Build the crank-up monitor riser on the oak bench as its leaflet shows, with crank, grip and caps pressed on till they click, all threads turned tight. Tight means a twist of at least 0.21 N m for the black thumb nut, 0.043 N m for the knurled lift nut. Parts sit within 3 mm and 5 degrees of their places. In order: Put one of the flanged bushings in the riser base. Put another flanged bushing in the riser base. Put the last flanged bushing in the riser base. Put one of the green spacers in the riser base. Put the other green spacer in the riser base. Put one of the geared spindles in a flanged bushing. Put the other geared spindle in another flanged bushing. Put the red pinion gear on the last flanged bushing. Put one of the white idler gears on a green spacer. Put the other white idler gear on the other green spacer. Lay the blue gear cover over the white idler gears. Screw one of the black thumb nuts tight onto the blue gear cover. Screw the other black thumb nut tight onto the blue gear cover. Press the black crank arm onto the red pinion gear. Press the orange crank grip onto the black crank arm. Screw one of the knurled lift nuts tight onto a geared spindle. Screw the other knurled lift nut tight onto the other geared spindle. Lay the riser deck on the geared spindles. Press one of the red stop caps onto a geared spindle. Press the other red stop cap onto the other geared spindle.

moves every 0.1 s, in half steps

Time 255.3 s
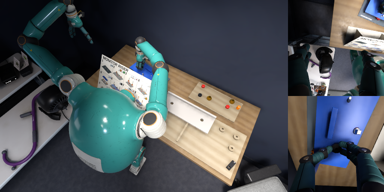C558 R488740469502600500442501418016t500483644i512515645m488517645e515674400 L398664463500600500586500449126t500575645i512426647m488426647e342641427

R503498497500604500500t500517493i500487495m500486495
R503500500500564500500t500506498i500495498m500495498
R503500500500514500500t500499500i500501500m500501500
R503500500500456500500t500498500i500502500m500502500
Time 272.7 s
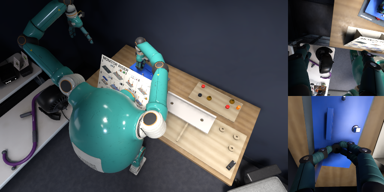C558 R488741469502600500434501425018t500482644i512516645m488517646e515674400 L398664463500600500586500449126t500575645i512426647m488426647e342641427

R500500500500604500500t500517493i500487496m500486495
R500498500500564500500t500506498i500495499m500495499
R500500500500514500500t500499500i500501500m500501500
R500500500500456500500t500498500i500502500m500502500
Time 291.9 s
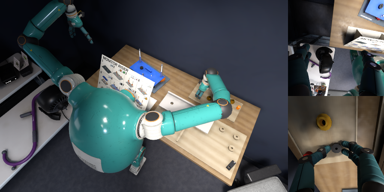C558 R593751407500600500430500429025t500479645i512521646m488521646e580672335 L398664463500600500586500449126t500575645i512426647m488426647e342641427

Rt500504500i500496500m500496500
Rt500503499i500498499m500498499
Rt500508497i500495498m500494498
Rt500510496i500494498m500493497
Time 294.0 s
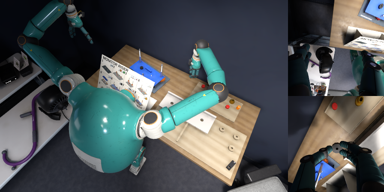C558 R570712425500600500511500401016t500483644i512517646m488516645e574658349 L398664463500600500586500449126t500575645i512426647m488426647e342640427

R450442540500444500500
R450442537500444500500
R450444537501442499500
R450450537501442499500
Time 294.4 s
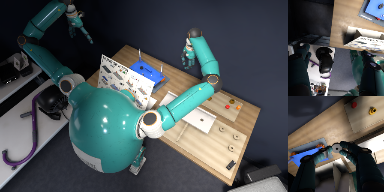C558 R559700434500600500552500414017t500483644i512517646m488516645e569654359 L398664463500600500586500449126t500575645i512426647m488426647e342640427

R447454537500444500500e465476541
R447456535501444501500
R448460533503444500500
R448468533500444500500
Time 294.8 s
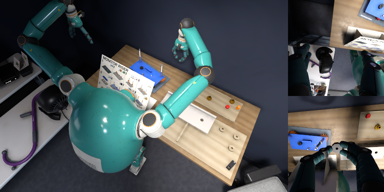C558 R549692440500600500579500439017t500483644i512517646m488517646e562650367 L398664463500600500586500449126t500575645i512426647m488426647e342640427

R445472533500442500500
R445478530501442499500
R444484529501442499500
R444492526500442500500
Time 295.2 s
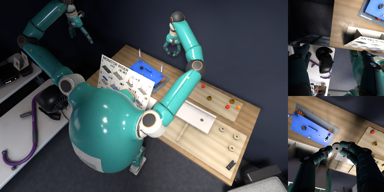C558 R536687448500600500599500483017t500483644i512517646m488517646e553648376 L398664463500600500586500449126t500575645i512426647m488426647e342640427

R442502525500442500500
R442514522503444500500
R439534516503444500500
R438554509500446500500
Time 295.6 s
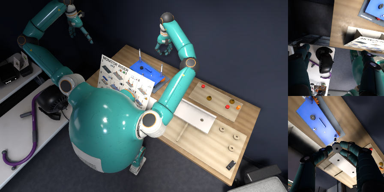C558 R523692452500600500597500525017t500483644i512517646m488517646e547650382 L398664463500600500586500449126t500575645i512426647m488426647e342640427

R442576502500452500500t500508498i500492498
R452590495501460501500
R462596488501470501500
R469598483500480500500
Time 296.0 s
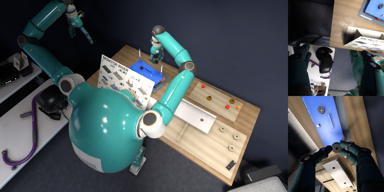C558 R513711450500600500586500551017t500482645i512517646m488517646e548659384 L398664463500600500586500449126t500575645i512426647m488426647e342640427

R473600479500488500500
R479598479500492500500
R486580483
R490562485500498503500
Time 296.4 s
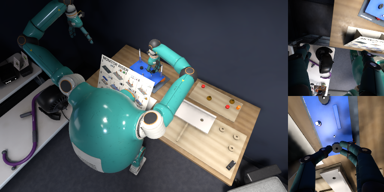C558 R509730447500600500583500555017t500482645i512517646m488517646e550670384 L398664463500600500586500449126t500575645i512426647m488426647e342640427

R494538492
R499522496
hold
hold
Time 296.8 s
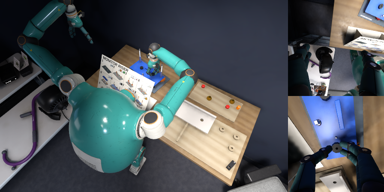C558 R509735446499600500583501555017t500482645i512517646m488517646e551673383 L398664463500600500586500449126t500575645i512426647m488426647e342640427

R500500500
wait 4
R489508511500500494500
R480514523501500490500
R482518519
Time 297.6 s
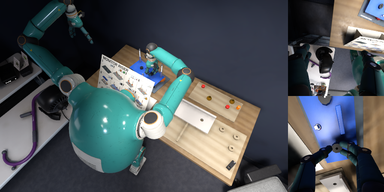C558 R506737449504600500583497555017t500482645i512517646m488517646e547673386 L398664463500600500586500449126t500575645i512426647m488426647e342640427

R493516510
R500512503
R500508500
R500508500
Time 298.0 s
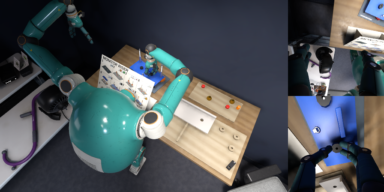C558 R506739449504600501583497555017t500482645i512517646m488517646e546675387 L398664463500600500586500449126t500575645i512426647m488426647e342640427

R500508500
R500506500
R500506500
hold
hold
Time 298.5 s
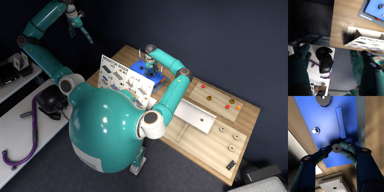C558 R506740449504600501583497555017t500483645i512517646m488517646e546675387 L398664463500600500586500449126t500575645i512426647m488426647e342640427

R500502500500544500500t500512495i500489496m500493498
R499502501501588499500t500513494i500488495m500491497e496494504
R499502501501608499500t500514494i500487495
R500502503501608501500t500514494m500490497
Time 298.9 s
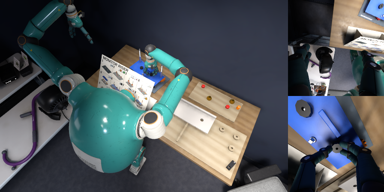C558 R506740450505600500600495507017t500483645i512517646m488517646e545675388 L398664463500600500586500449126t500575645i512426647m488426647e342641427

R500502503501608501500t500516493i500486494m500488496
R500502503501608501500
R501502504500608500500
R501502504500600500500t500513495i500489496m500491498
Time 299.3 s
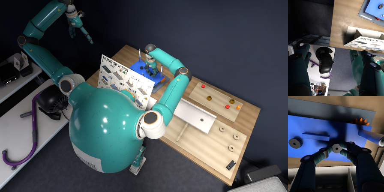C558 R506740450504600499575496434016t500483645i512516645m488517646e544675388 L398664463500600500586500449126t500575645i512426647m488426647e342641427

R500502503501562499500t500504498i500496499m500497499
R501502501500512500500t500499500i500501500m500501500
R500500500500456500500t500498500i500502500m500502500
R499500499501412501500t500497500i500502500m500503500
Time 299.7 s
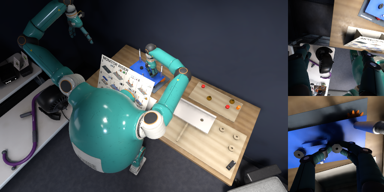C558 R506740450504600498565496424020t500481645i512518646m488518646e544675388 L398664463500600500586500449126t500575645i512426647m488426647e342641427

R500500500501392501500t500498500
R501498499499386501500i500501500
R500498497499388501500
R500498497499388501500m500499500
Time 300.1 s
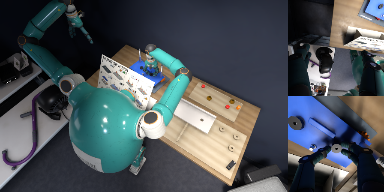C558 R506740450504600500599496485024t500479645i512520646m488520646e545675388 L398664463500600500586500449126t500575645i512426647m488426647e342641427

R501498499499388501500t500499500m500500501
R501498499499396501500t500503501i500497501m500498501
R503500500500436500500t500499501i500499501m500500501
R500500500500484500500t500507498i500495499m500495498
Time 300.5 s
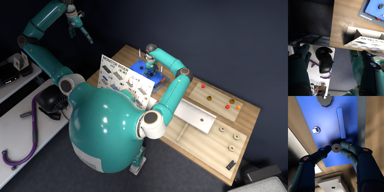C558 R506740450503600500580498560023t500480646i512519647m488519647e546675387 L398664463500600500586500449126t500575645i512426647m488426647e342641427

R500500500500544500500t500517493i500487495m500487495
R500500500500588500500t500526488i500481492m500480492
R501500501500608500500t500522490i500483493m500484494
R501500501500612500500t500520491i500485494m500486495
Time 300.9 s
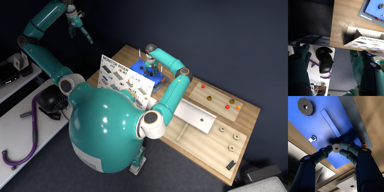C558 R506740450502600499599498512016t500483645i512516646m488516645e546675387 L398664463500600500586500449126t500575645i512426647m488426647e342641427

R501500501503612500500t500514494i500489496m500491497
R503500503503612500500t500515494m500490497
R503500503500612500500t500516493i500488495m500489496
R503500503500604500500t500513495i500490497m500491497
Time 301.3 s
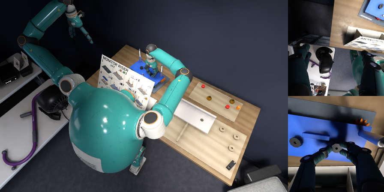C558 R506740450502600500576498435017t500482645i512517646m488516645e546675387 L398664463500600500586500449126t500575645i512426647m488426647e342641427

R501500501500564500500t500504498i500497499m500497499
R501500501500516500500t500499500i500501500m500501500
R500500500500458500500t500498500i500502500m500502500
R500500500500412500500t500498500i500502500m500502500
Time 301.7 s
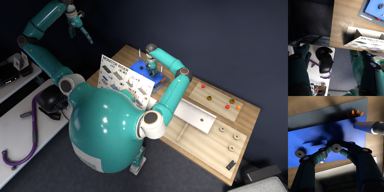C558 R506740450503600500565498424021t500480645i512518646m488518646e545675387 L398664463500600500586500449126t500575645i512426647m488426647e342641427

R500500500500390500500
R501500499500388500500
R500500497499388499500
R500500497499388499500
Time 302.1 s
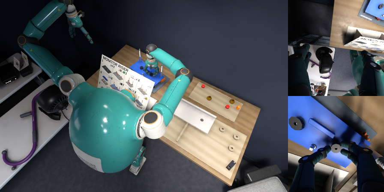C558 R506740450503600500600497496024t500479645i512519646m488519646e546675387 L398664463500600500586500449126t500575645i512426647m488426647e342641427

R499500499500390500500
R500500497499396501500t500499500i500497500m500498501
R501500499499436501500t500505499i500496499m500498500
R500500500500486500500t500516494i500488496m500489496
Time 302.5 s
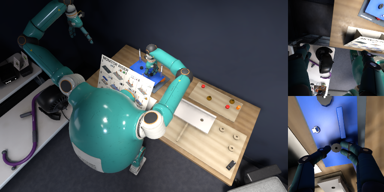C558 R506740449502600500582498558023t500478645i512519646m488518646e546676387 L398664463500600500586500449126t500575645i512426647m488426647e342641427

R499500501500542500500t500526488i500481492m500482492
R499500501500588500500t500519492i500484494m500487495
R500500503500610500500t500517493i500486495
R500500503501610499500t500518492i500484494m500487495e497492500
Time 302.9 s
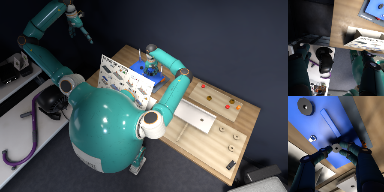C558 R506740450502600499599498512017t500482644i512517645m488516645e546676387 L398664463500600500586500449126t500575645i512426647m488426647e342641427

R501500501501612499500t500517493i500486495m500488496
R503500503503612500500t500519492i500484494m500487495
R503500503501612501500t500521490i500482493m500485494
R503500503500604500500t500522490m500484494
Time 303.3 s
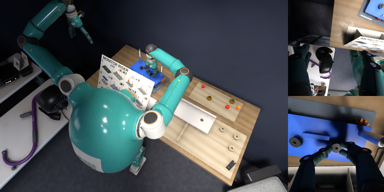C558 R506740450502600500576498435016t500483644i512517645m488515645e546675387 L398664463500600500586500449126t500575645i512426647m488426647e342640427

R503500503500566500500
R501500501500526500500t500521490m500485494
hold
Rt500519492i500483494m500486495
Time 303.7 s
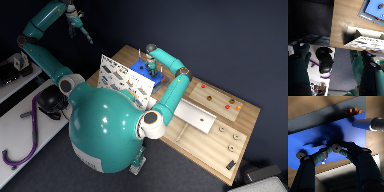C558 R506740450502600500553499415016t500483644i512517646m488516645e545675387 L398664463500600500586500449126t500575645i512426647m488426647e342640427

Rt500515494i500487496m500489496
R503500500501498499500t500505498i500496499m500496499
R501500501501488499500t500499500i500501500m500501500
R501500501500452500500t500498500i500502500m500502500
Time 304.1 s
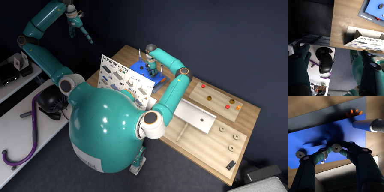C558 R506740450503600500556499417019t500481644i512518646m488516645e545675387 L398664463500600500586500449126t500575645i512426647m488426647e342640427

R500500500500412500500m500502500
R500500500500392500500
R500500500499388499500
R500500497497388500500
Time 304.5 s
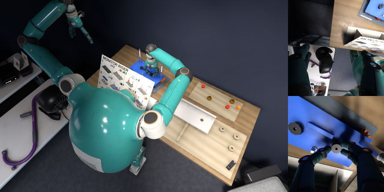C558 R506740450503600500599497485023t500479645i512519646m488519646e545675387 L398664463500600500586500449126t500575645i512426647m488426647e342640427

R499500496497386500500t500501499
R500500497500388500500
R501500499500396500500t500502501i500497501m500502501
R500500500500436500500t500508498i500493498m500494499
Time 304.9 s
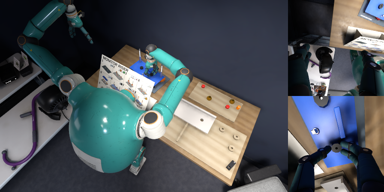C558 R506740449503600500581498558022t500480645i512519647m488519646e546675387 L398664463500600500586500449126t500575645i512426647m488426647e342640427

R500500500500484500500t500518493i500485494m500486495
R500500500500544500500t500526487i500478490m500479491
R501500501500588500500t500523489i500480492m500483493
R500500503500608500500t500524489i500480492m500483494
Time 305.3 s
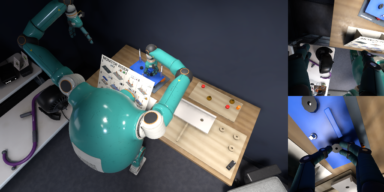C558 R506740450503600500597497522017t500482644i512517646m488516645e546675387 L398664463500600500586500449126t500575645i512426647m488426647e342640427

R501500501501612501500t500523489m500484494
R501500501501612501500i500481492
R501500501500612500500t500522490i500482493m500485494
R501500501500614500500t500521490
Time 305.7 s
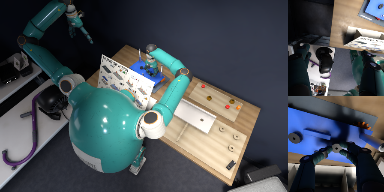C558 R506740450502600500582498443017t500482644i512517646m488516645e545675387 L398664463500600500586500449126t500575645i512426647m488426647e342640427

R501500501501604499500t500516493i500487495m500489496
R501500501501566499500t500505498i500495499m500496499
R500500500500516500500t500499500i500501500m500501500
R500500500500458500500t500498500i500502500m500502500
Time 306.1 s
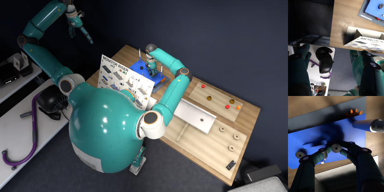C558 R506740450503600500559498419020t500480644i512518646m488517646e545675387 L398664463500600500586500449126t500575645i512426647m488426647e342640427

R500500500500412500500
R499500499500390500500
R499500499499388501500
R499500499497388500500
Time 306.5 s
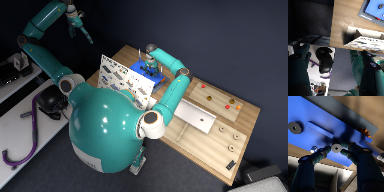C558 R506740450502600500599498484023t500479644i512519646m488519646e546675387 L398664463500600500586500449126t500575645i512426647m488426647e342640427

R500500497499388499500
R501500499500386500500
R501500499500394500500t500501501i500497500m500502501
R500500500500436500500t500503500m500498500
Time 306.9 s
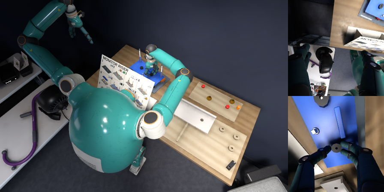C558 R506740449503600500581498558023t500480645i512519646m488519646e546675387 L398664463500600500586500449126t500575645i512426647m488426647e342640427

R500500500500486500500t500514495i500488496m500489497
R500500500500544500500t500522489i500481492m500482493
R500500500500588500500t500517493i500486495m500488496
R500500503500608500500i500486495m500488496
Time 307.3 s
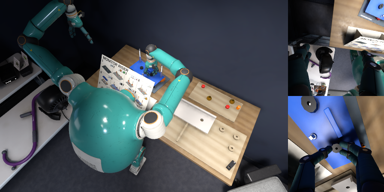C558 R506740450503600500598497522017t500482644i512517646m488516645e546676387 L398664463500600500586500449126t500575645i512426647m488426647e342640427

R500498503501610501500
R501498501501612501500t500517493i500486495m500487496
R501500501500612500500t500519492i500484494m500486495e499492501
R501500501500612500500t500521490i500483493m500485494
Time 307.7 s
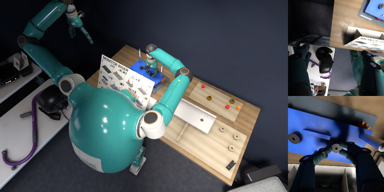C558 R506740450502600500582498443017t500482644i512516646m488515645e545675387 L398664463500600500586500449126t500575645i512426647m488426647e342641427

R501500501501604499500t500517493i500487495m500488495
R501500501501564499500t500506498i500495499m500496499
R501500501500516500500t500499500i500501500m500501500
R500500500500458500500t500498500i500502500m500502500
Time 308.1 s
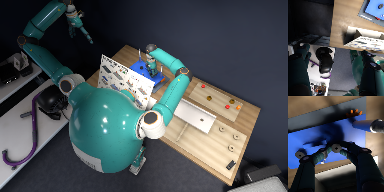C558 R506740450503600500559498419020t500481644i512518646m488517646e545675387 L398664463500600500586500449126t500575645i512426647m488426647e342641427

R500500500500412500500t500498500
R499500499500390500500
R500500500500388500500
R499500499499390499500
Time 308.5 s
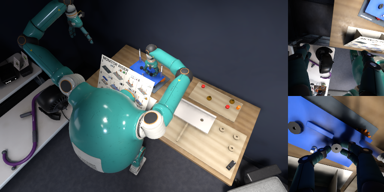C558 R506740450503600500599497485023t500479644i512519646m488518646e546675387 L398664463500600500586500449126t500575645i512426647m488426647e342641427

R500500497497388500500
R500500497497388500500
R500500500500396500500t500502501i500498501m500502501
R500500500500436500500t500503500i500497500m500498500
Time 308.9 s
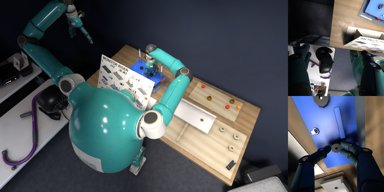C558 R506740450503600500582498558022t500479645i512519647m488519646e546675387 L398664463500600500586500449126t500575645i512426647m488426647e342641427

R500500500500484500500t500514495i500489496m500489497
R500500500500544500500t500522489i500482492m500482493
R500500500500588500500t500516493i500487495m500488496
R499500501501608501500i500487496m500488496
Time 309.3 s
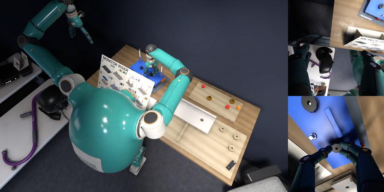C558 R506740450503600500597497522017t500482644i512517646m488516645e546675387 L398664463500600500586500449126t500575645i512426647m488426647e342641427

R500498503501612501500
R501500501501612501500t500516494
R501500501500612500500t500518493i500485495m500486495
R501500501500612500500t500519492i500484494m500485495
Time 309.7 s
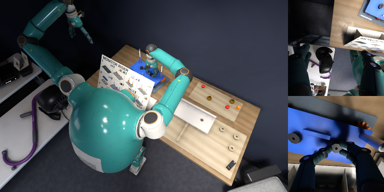C558 R506740450502600500582498443017t500482644i512516646m488515646e546675387 L398664463500600500586500449126t500575645i512426647m488426647e342641427

R501500501501606499500t500520491m500485494
R501500501501566499500t500518492i500486494m500486495
R501500501500524500500t500515494i500488496m500489496
hold
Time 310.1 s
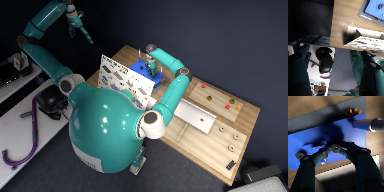C558 R506740450503600500554498416017t500482644i512516646m488515646e545675387 L398664463500600500586500449126t500575645i512426647m488426647e342641427

hold
Rt500508497i500494498m500494498
R500500500500490500500t500501500i500499500m500499500
R500500500500452500500t500499500i500501500m500501500
R500500500500412500500t500497500i500502500m500503500
